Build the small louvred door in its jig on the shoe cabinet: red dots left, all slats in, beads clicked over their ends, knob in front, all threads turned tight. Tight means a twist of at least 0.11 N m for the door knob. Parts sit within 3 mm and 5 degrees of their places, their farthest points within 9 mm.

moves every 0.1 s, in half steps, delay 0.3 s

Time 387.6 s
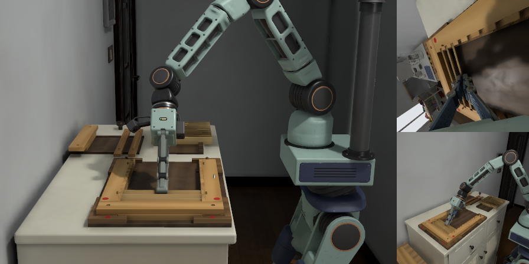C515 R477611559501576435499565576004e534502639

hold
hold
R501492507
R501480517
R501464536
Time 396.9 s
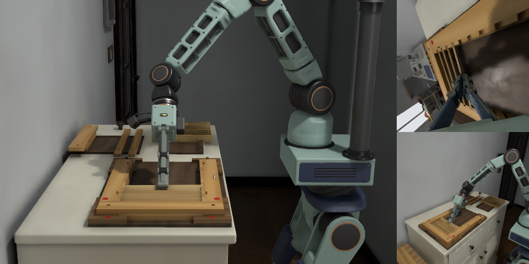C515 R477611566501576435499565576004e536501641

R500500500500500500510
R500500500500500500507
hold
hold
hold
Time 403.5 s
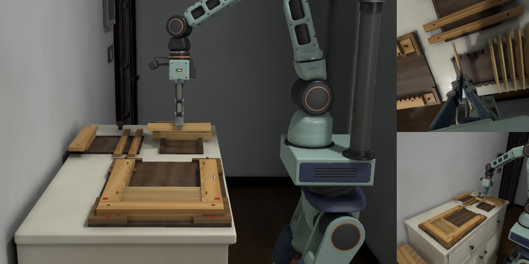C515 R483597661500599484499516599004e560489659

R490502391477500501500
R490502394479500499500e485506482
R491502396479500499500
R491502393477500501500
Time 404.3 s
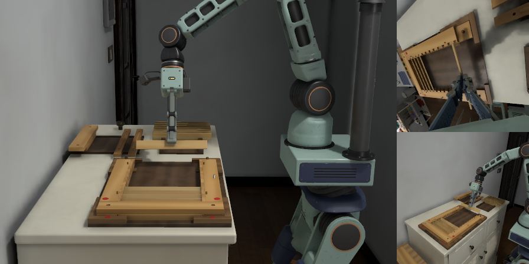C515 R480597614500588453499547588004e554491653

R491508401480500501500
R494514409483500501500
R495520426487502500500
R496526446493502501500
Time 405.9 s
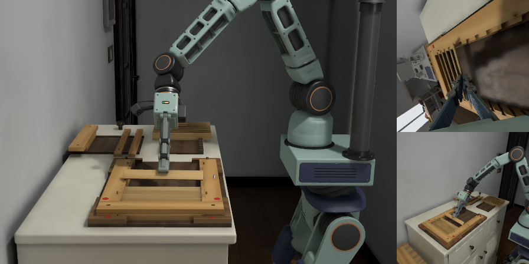C515 R477605577498576435499565576004e541497646

R499524480
R498518486500500500500
R499510493
hold
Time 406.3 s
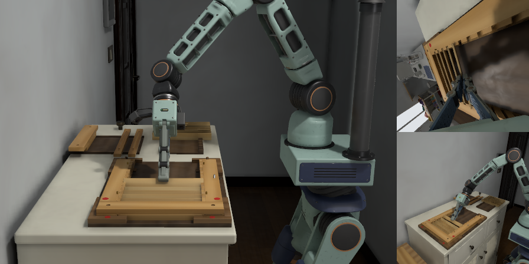C515 R477610573501576435499565576004e537500644

hold
R500500500500500500510
R500500500502500499507
hold
hold
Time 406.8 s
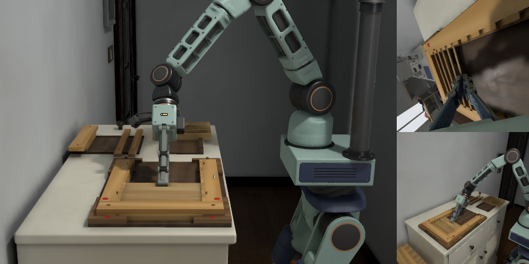C515 R477611572500576435499565576004e536500643

hold
hold
R501492507
R501480517
R500464534
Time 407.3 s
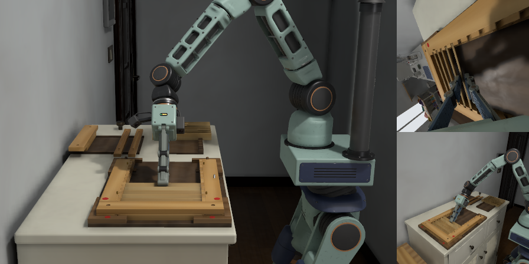C515 R477611572501576435499565576013e536500643

R499456552503500500500
R503460576508500501500
R505474597513500500500
R507488606517498499500
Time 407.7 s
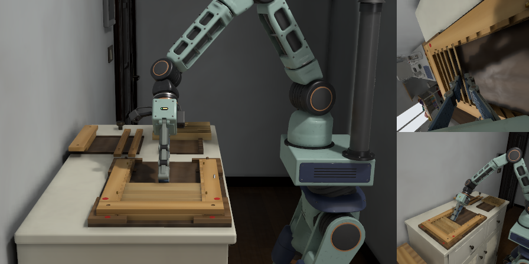C515 R477605577501576436499564576013e542497647

R507496609520498499500
R507500609520500499500
R510500609520500499500
R508500610521500501500
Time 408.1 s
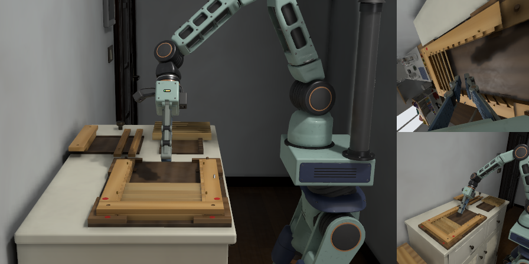C515 R478600599500583444499556583013e549493652

R508500610521500501500
R508500610523500499500
R508502610522500498500
R507502609520500499500
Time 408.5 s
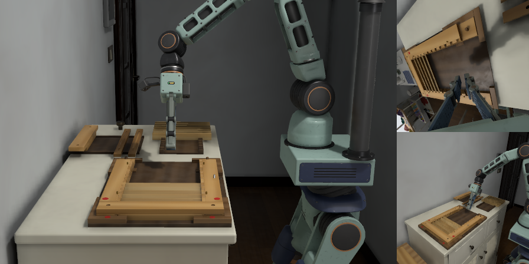C515 R480600623499590457499543590013e555490656

R507500609521498501500
R508498610523498499500
R508498610523500499500
R506500610521500501500
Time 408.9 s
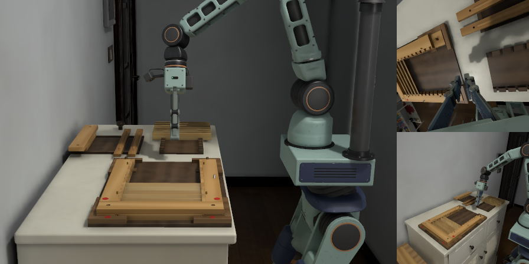C515 R482600647499595470499530595013e557490659

R507500609521500501500
R507502606521500501500e494500502
R507504596518500500500
R506514576516500500500
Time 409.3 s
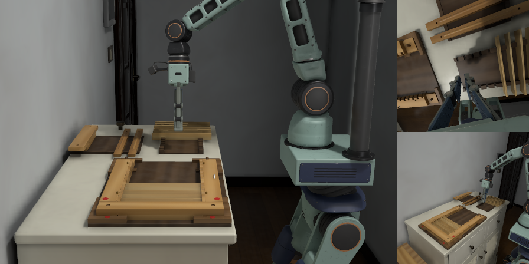C515 R483600671499599486499514599013e558489661

R505526556513500500500
R502526530
R499520511
hold
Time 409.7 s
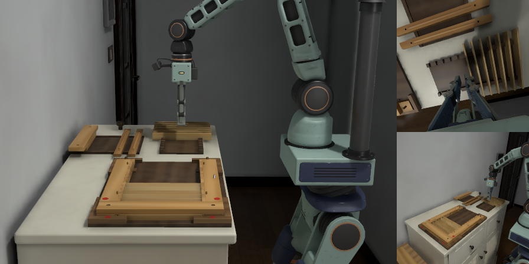C515 R485602690499600498499502600013e555490662

R500504497
hold
R500500500
hold
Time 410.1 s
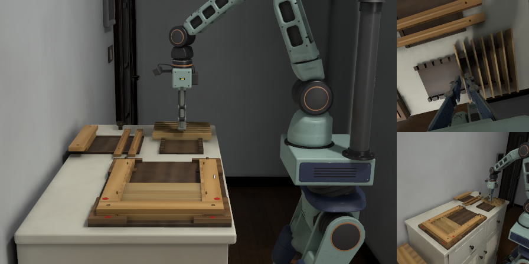C515 R485606693499600500499500600013e553491662

R500506500
R500512500
R500520500
R502522499
R500518497
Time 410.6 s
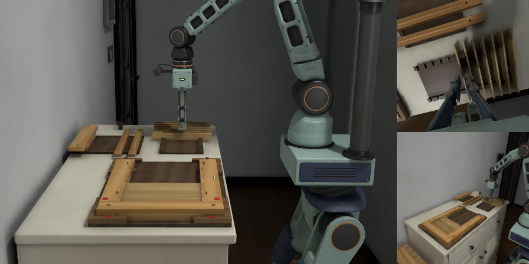C515 R485607693499600500499500600013e553491662

R500512500
hold
R500502500
R500500500500500500487
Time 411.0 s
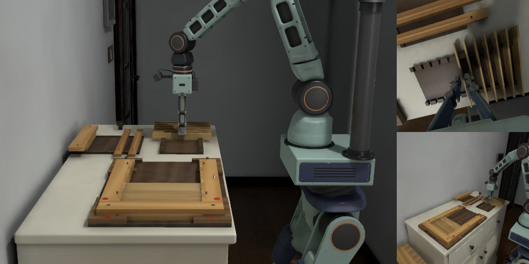C515 R485611692499600500499500600013e550492662

hold
hold
hold
hold
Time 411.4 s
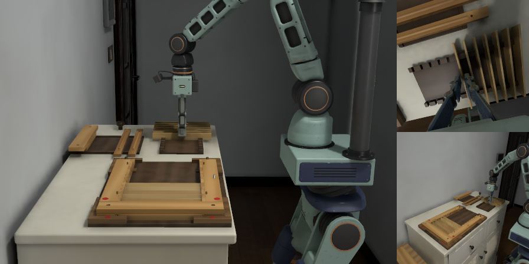C515 R485611693499600500499500600006e550492662

hold
hold
hold
R500490500
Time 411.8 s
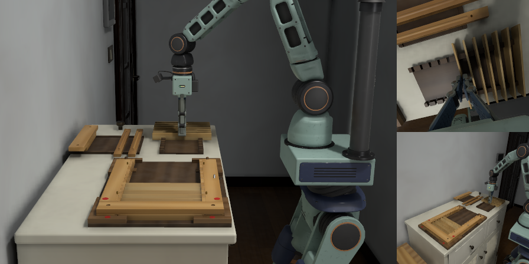C515 R485611693499600500499500600004e550492662

R499476498
R501456494
R498442486497500500500
R498446463492500499500
R494460437487500500500
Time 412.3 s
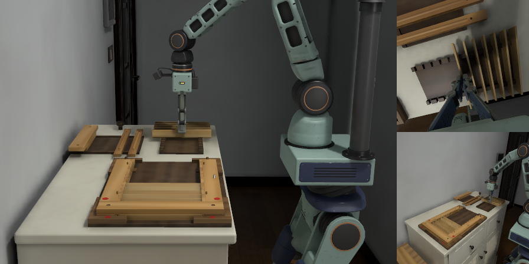C515 R485606692499600500499500600004e554491662

R492482415484500500500
R491494398480500498500
R491502393477500498500
R491502393477500501500
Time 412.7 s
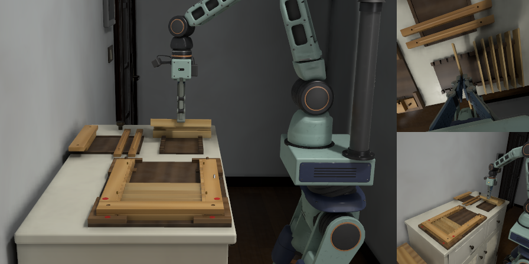C515 R484597679499600492499508600004e559489661

R491502393477500501500
R491502393479500499500
R491502393479500499500
R491502393477500501500
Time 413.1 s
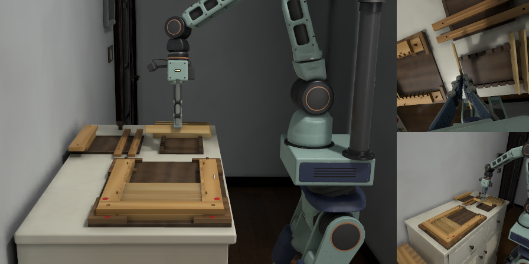C515 R482597656499597476499524597004e558489659

R491500393477500501500
R490500394477500501500
R488500392477500501500
R490502394477500501500
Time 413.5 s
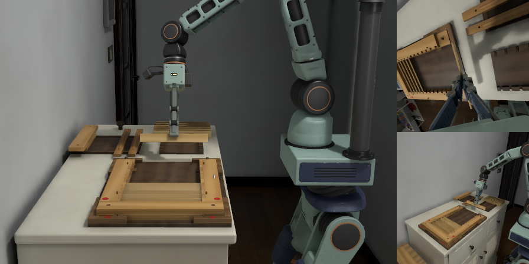C515 R480598632500592461499539592004e556490657

R493502394477500501500
R491502396479500499500e476512478
R491506401480500501500
R491514408483502501500
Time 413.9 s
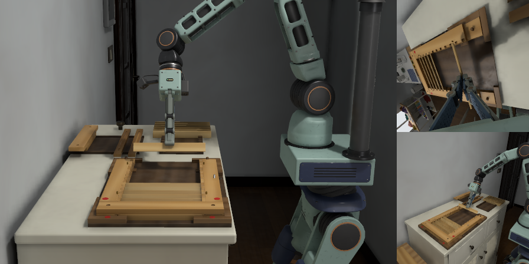C515 R478598608501584446499554584004e551492654

R495520429487502500500
R498526447493500501500
R499524467
R499516483
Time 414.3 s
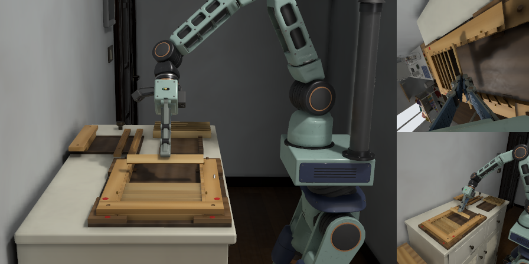C515 R477600589501577437499563577004e545495649

hold
R500502500
hold
hold
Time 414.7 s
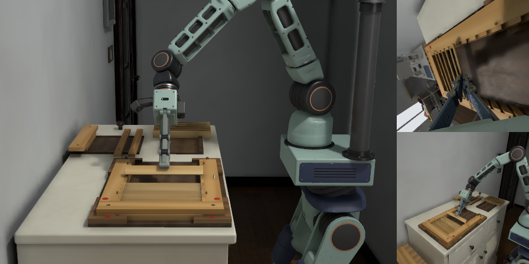C515 R477604584501577436499564577004e542496647

R499502498498502501500
R500506497498504504500
R502510493
R504512489500500500500
R500520482500498497500
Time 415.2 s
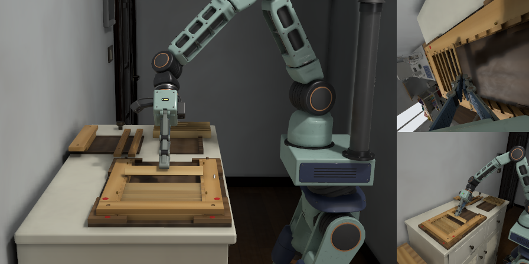C515 R477605584499576435499565576004e543496647

R498524478500496497500
R497524481500498497500
R500518487
R502510493
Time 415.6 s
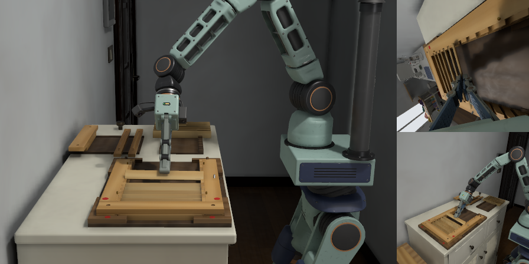C515 R477608580500576435499565576004e539498646

hold
hold
hold
R500502500500500500510
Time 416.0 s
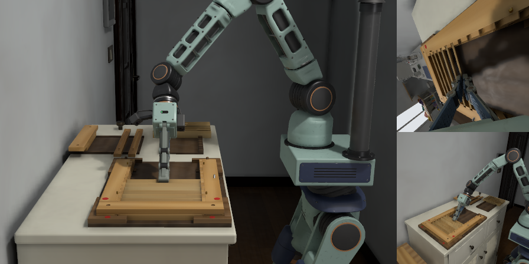C515 R477611578500576435499565576004e538499645

R500502500500500500507
hold
hold
hold
hold
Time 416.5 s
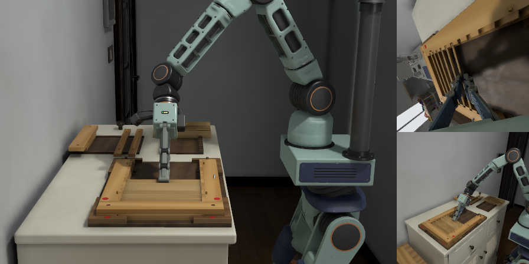C515 R477611578500576435499565576013e537499645

R499490506
R498480517
R501464536
R501454554503500500500
R503460578510500499500
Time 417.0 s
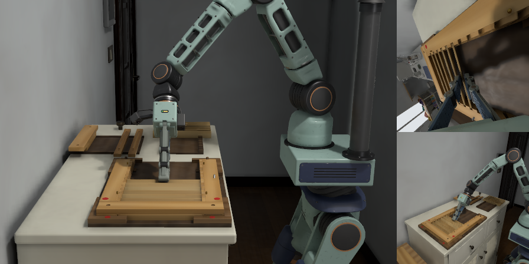C515 R477609580500576435499565576013e539498646

R505474597514498498500
R506488607517500499500
R507496609518500500500
R508500610520500499500
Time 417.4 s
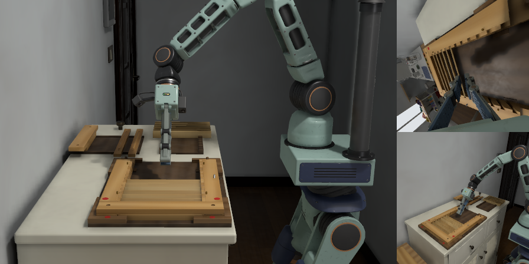C515 R478601596500580440499560580013e547494651

R508500610520500499500
R508502610523498499500
R508500610523498499500
R508500610521500501500
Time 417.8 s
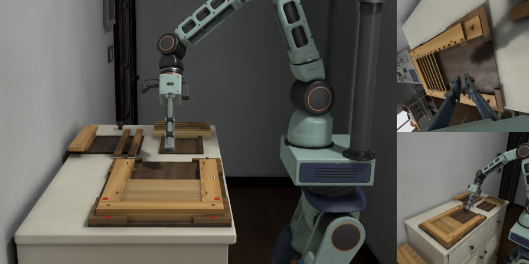C515 R479600620500587451499549587013e552491655

R507500611520500499500
R508500610520500499500
R507502609523500499500
R508500610523500499500
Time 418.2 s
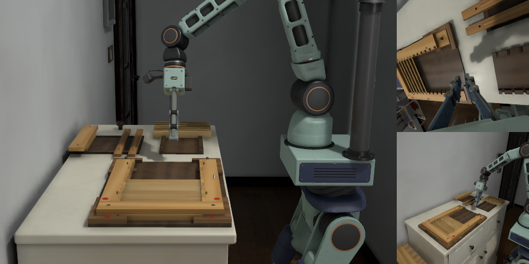C515 R481600644500594465499535594013e555490658

R507500609521500501500
R507500611521500501500
R508500610521500501500
R507500606520500499500
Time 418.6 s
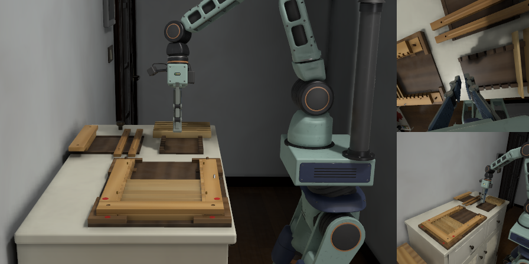C515 R483600668499598480499520598013e557490661

R505504597518500500500e486504502
R504516577516500500500
R505524553513500500500
R504526530
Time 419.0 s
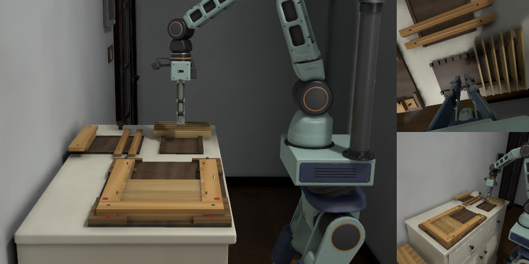C515 R484600691499600494499506600013e555490662

R502520512
R498510501
hold
hold
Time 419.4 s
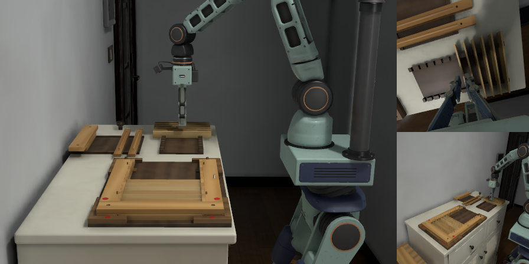C515 R485605699499600499500501600013e551492663

R500500500
R500502500
R500506500
R500512500
R500518500
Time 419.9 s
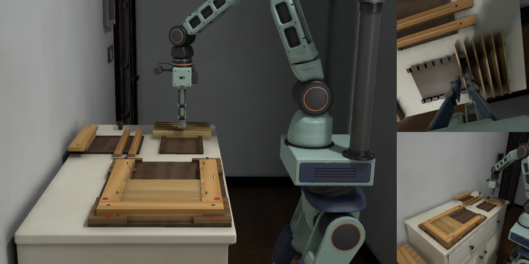C515 R485606699499600499499501600013e551492663

R500522500
R500520500
R500514500
hold
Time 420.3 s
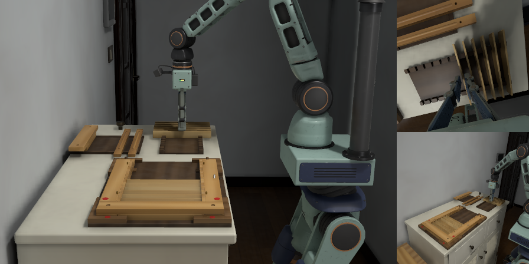C515 R485609699499600499500501600013e549492663

hold
R500500500500498500487
hold
hold
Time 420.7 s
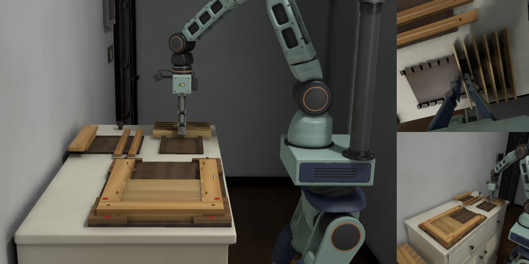C515 R485611699499600499500501600013e548493663

hold
hold
hold
hold
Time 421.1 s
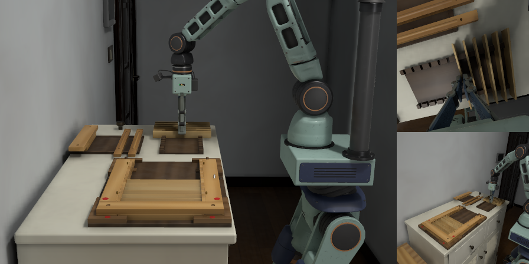C515 R484612699499600499499501600004e548493663

hold
R500488500
R502474499
R501456494
R498442486497500500500
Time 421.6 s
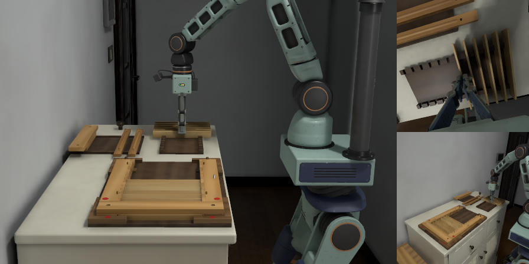C515 R485611699499600499499501600004e548493663

R496446461493502501500
R494460437489500499500
R494480414483500498500
R491496398479500499500
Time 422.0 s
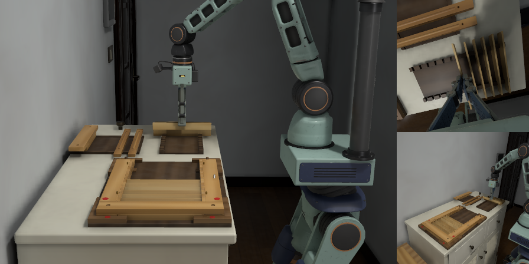C515 R484601697499600498499502600004e555490662

R490502394479500499500
R491502393479500499500
R491502393477500501500
R491500393477500501500
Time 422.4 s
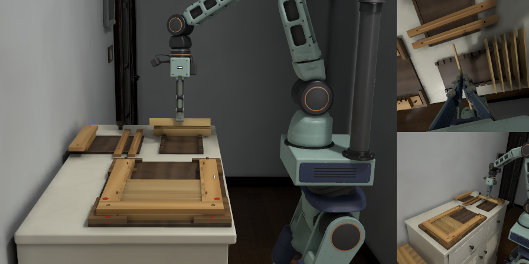C515 R483597677499599485499515599004e557490661

R491500393479500499500
R491502393479500499500
R491502393477500501500
R493502394477500501500
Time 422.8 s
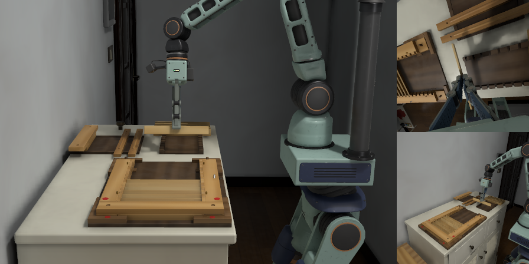C515 R481597653500595470499530595004e557490659

R491502393477500501500
R490502394477500501500
R490500394477500501500
R491502396479500499500
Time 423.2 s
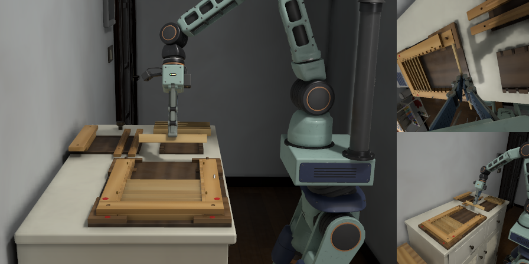C515 R480598630500589455499545589004e554491656

R491506398480500501500
R491514408483502501500
R494522427487502500500e474512478
R498526447493500501500
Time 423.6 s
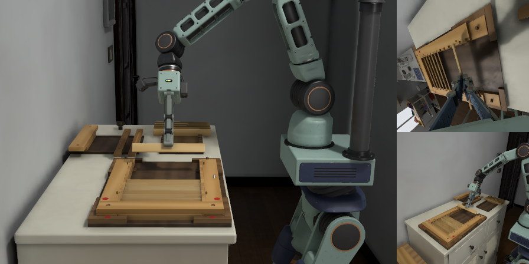C515 R478598606501581442499558581004e548493653

R499522467
R500516484
R501508494
hold
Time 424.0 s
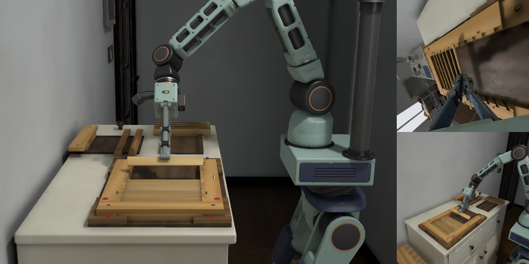C515 R477603591501577436499564577004e543495649

hold
hold
R499504498498502501500
R499508496498504504500
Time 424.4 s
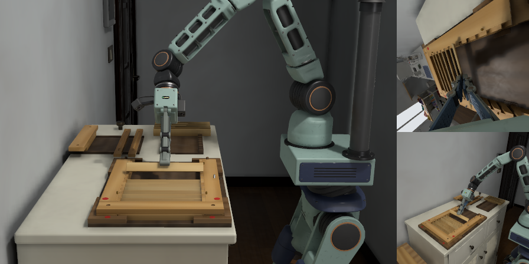C515 R477604590500576436499564576004e543496649

R501510494
R502512490500500500500
R502520483500498497500
R498524478500496497500
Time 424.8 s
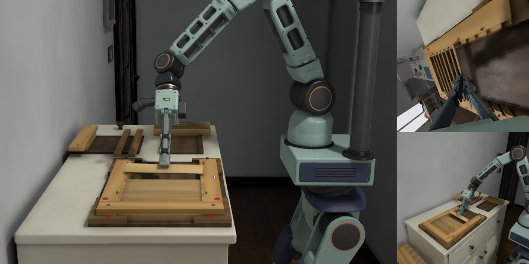C515 R477605589498576435499565576004e543495649

R499524480500498497500
R500518484
R501510492
hold
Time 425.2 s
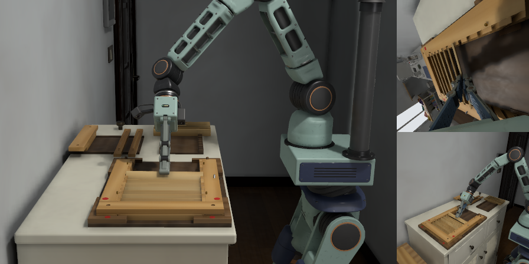C515 R477610585501576435499565576004e539498647

hold
R500500500500500500510
R500500500500500500507
hold
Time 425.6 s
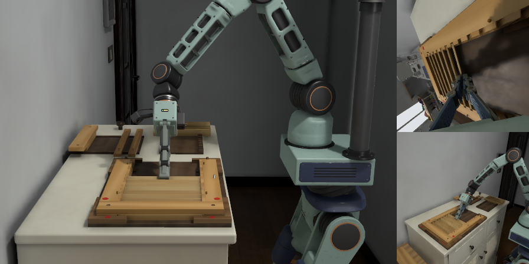C515 R477611584501576435499565576004e538499646

hold
hold
hold
hold
